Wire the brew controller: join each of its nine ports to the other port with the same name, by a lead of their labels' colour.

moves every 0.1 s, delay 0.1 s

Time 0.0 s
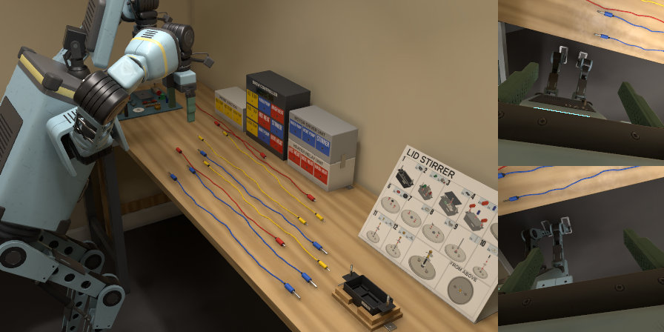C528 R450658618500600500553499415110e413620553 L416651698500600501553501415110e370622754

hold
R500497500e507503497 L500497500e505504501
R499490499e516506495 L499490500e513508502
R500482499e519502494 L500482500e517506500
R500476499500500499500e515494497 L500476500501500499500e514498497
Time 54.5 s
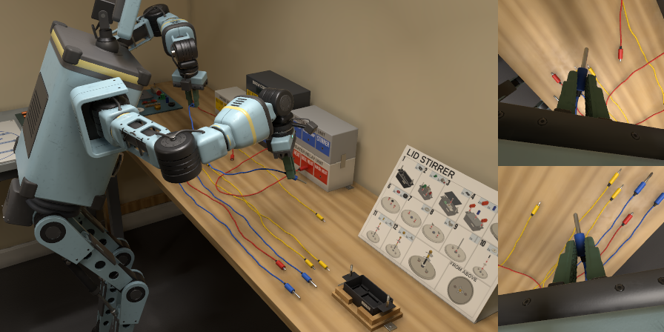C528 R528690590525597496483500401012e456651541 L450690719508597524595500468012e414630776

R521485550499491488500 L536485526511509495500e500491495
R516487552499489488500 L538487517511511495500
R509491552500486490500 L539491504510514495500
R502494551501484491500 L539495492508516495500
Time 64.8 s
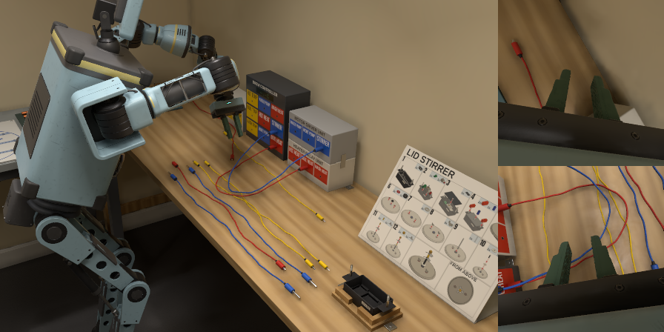C528 R486711695529579446412500453028e475640651 L458711855510579561599500484029e381648801

B513511552
B512510548
B508507534
B503503515
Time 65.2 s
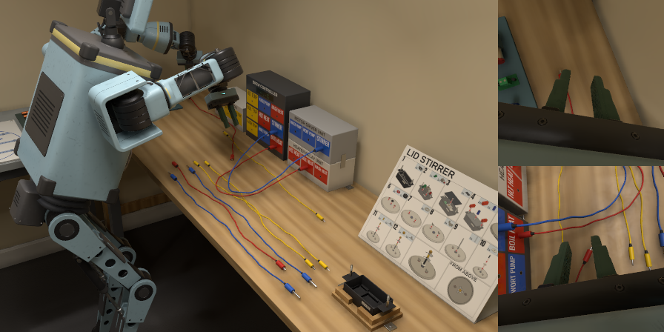C528 R483711719537578450420500440028e478640673 L431712873501579561600500498029e363648808

hold
hold
hold
hold
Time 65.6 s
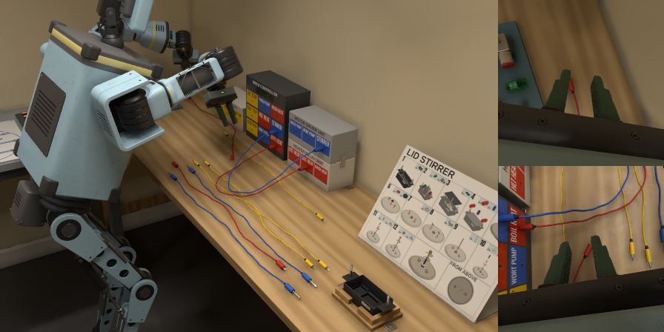C528 R482711720538579451421500439028e478640677 L428711873501579561600499499029e360648809

hold
hold
hold
hold
R500508500500505500500e497501503 L500508500500497500500
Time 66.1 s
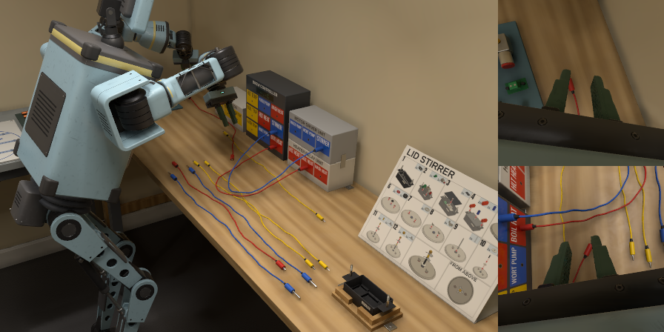C528 R482711720538579451421500439028e478640677 L428711873501579561600500499029e360648809

R500516500500510500500e494504507 L500515500500493500500
R500519501500514500500e495511507 L500518500500490500500
R500518501500516500500e496515507 L501518500500489500500
R500518500500516500500e497517506 L501518500500489500500
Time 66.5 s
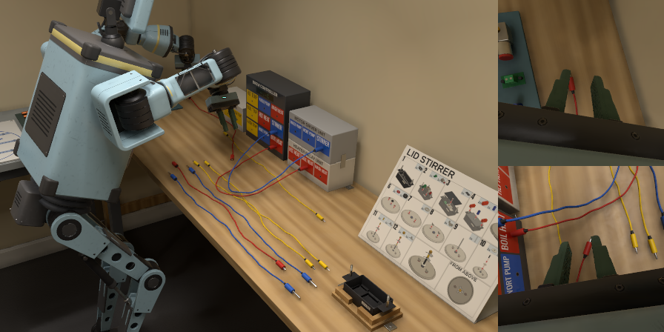C528 R482717720529578445412500453028e476642679 L428717874494579561599499511029e364650808

R500518500500516500500e498519504 L500517500500489501500
R500518500500517501500 L500517500500488501500
R500518500500517501500 L500518499500488500500
R500518500501517500500 L500518499500489500500
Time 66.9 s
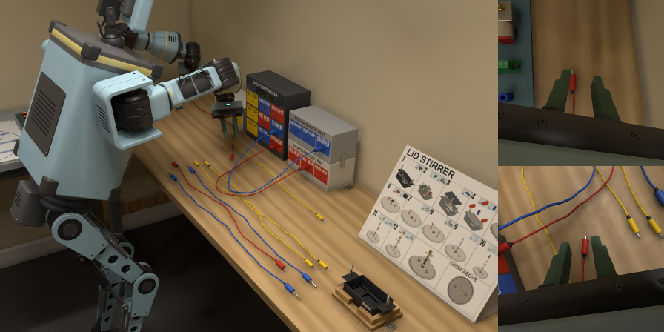C528 R482725720514579440403499477028e475650682 L428725874483579559596500528029e373655806

R500518501501516499500 L500517500500489500500
R500517501500512500500 L500517500500492500500
R500516500500507500500 L500517500500495500500
R500510500 L500510501
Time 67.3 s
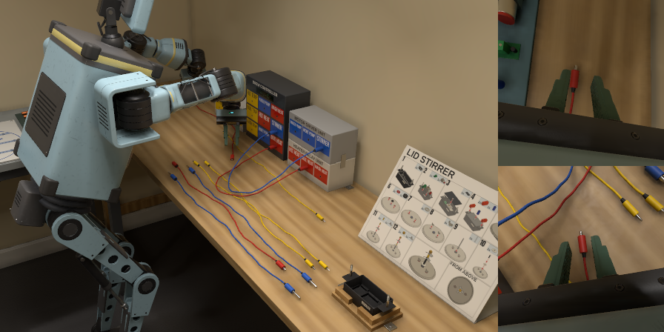C528 R482733720502579438400500497028e474659683 L428733873475579556591500541029e381662802

L500503500
R500500500500500500500 L500499500500500500500
hold
hold
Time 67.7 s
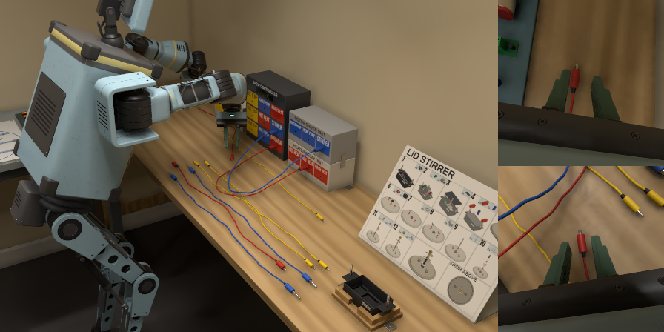C528 R482734720501579438400500499028e473661683 L428734873474579556591500542029e383664801

R501508497500500500497 L497507500500500500497
R501516494500501500500 L495514501500501500500
R501518494 L495517501
R501515497500501500500 L498514501500501500500
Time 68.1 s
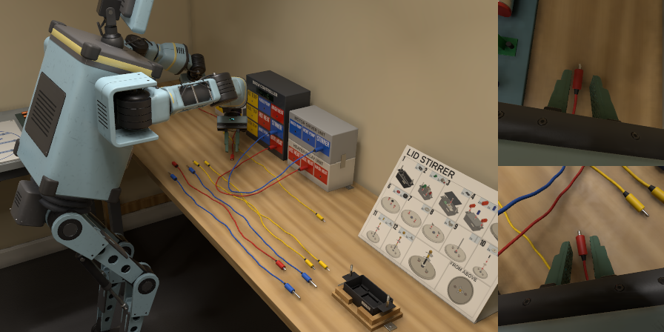C528 R482739718500579438400500499025e473663683 L427738874475579556591500541026e383665801

R501512499 L499511500
R500508500 L500508500
R500504500 L500504500
hold
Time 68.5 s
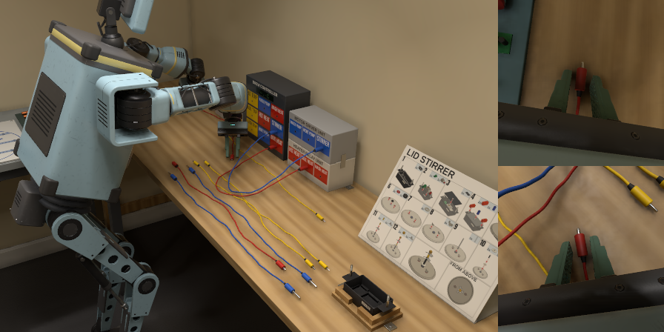C528 R482743718500579438400500500025e473666683 L427742874475579556591500541026e383668801

hold
R500501500500500500475 L500500500500500500474
hold
hold
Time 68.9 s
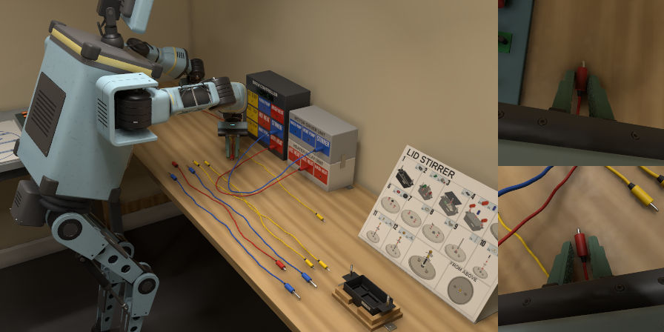C528 R483743718500579438400500500015e473666683 L427743874475579556591500541014e383669801

hold
hold
hold
R499491506 L500492499
R499480512 L500482497
